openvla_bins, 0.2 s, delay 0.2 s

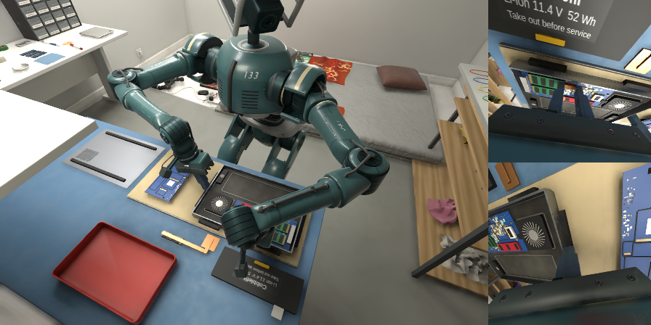R -122 73 756, 30 75 60, -87 -5 49, 0. L 30 183 635, 18 31 93, -92 -29 28, 21. Base. Camera 637, 0 -69 -73

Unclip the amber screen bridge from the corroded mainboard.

128 128 128 128 128 128 1 145 109 140 128 128 128 0 128 128 128
